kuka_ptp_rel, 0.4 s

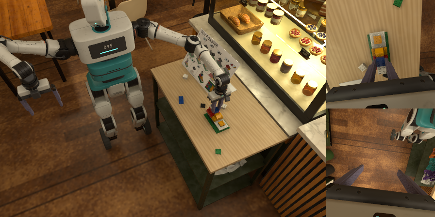R joints -9 119 25 107 -59 95 -154, 366 -392 1150, 0 0 -100, 0 100 0, 128. L joints 75 51 -77 50 -98 84 -1, 552 502 881, 1 0 -100, 3 -100 0, 31. Torso joints 396. Base. Camera 1301 -147 2146, -56 22 -80, 39 92 -2

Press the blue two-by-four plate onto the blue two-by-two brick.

R: PTP_REL {A1 -0.05, A2 0.00, A3 -0.02, A4 0.05, A5 -0.03, A6 -0.07, A7 0.03}
L: PTP_REL {A1 0.14, A2 0.16, A3 0.03, A4 0.42, A5 -0.02, A6 0.23, A7 0.25}
L: GRIP(43.6)
